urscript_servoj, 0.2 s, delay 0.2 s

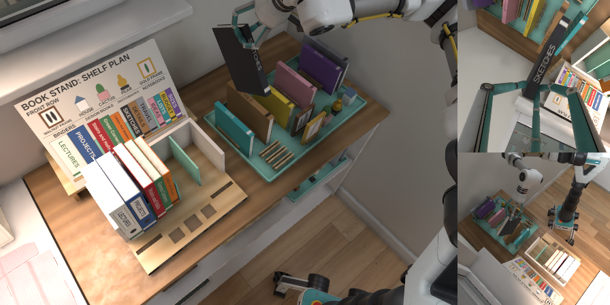R joints 115 80 -98 126 67 -91 -17, 561 -482 413, 50 -30 -81, 50 86 -1, 13, tips 0 -20 198, 5 8 196, -2 9 195. Torso joints 406. Base. Camera 350 214 1007, 18 -49 -85, -94 -34 0
servoj([1.9988, 1.4010, -1.7191, 2.1992, 1.1694, -1.5810, -0.2946])
rq_move(236)
set_thumb([0.000, -0.020, 0.198])
set_index([0.005, 0.008, 0.196])
set_middle([-0.002, 0.009, 0.195])
set_torso([0.406])
set_base([0.000, 0.000, 0.0000])

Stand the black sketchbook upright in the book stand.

servoj([2.1038, 1.1564, -1.8810, 2.2871, 1.1237, -1.6087, 0.0410])
rq_move(204)
set_thumb([0.000, 0.015, 0.184])
set_index([-0.025, -0.014, 0.177])
set_middle([0.025, -0.014, 0.177])
set_torso([0.404])
set_base([0.000, 0.000, 0.0001])
